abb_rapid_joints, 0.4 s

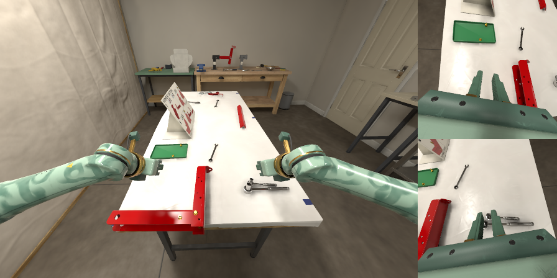R joints 71 54 -68 125 65 -87 -98, 546 -201 147, 66 14 -74, 21 -98 1, 18. L joints 72 54 -68 124 66 -87 -97, 546 197 148, 66 -14 -74, -20 -98 1, 22. Torso joints 280. Base. Head 0 35. Camera 178 0 533, 82 0 -57, 0 -100 0
T_ROB_R: MoveAbsJ [71.0,54.3,-67.9,124.5,65.4,-86.6,-97.9], vmax, fine, tool0;
T_ROB_R: g_MoveTo 17.7;
T_ROB_L: MoveAbsJ [71.5,53.7,-68.1,124.2,66.4,-87.0,-96.8], vmax, fine, tool0;
T_ROB_L: g_MoveTo 22.1;
Set_torso [280.4];
Set_base [0.0,0.0,0.0];
Set_head [0.1,35.1];

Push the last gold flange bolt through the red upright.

T_ROB_R: MoveAbsJ [71.0,54.4,-67.9,124.6,65.4,-86.7,-97.8], vmax, fine, tool0;
T_ROB_L: MoveAbsJ [71.5,53.8,-68.1,124.3,66.4,-87.1,-96.7], vmax, fine, tool0;
Set_base [43.1,0.0,0.2];
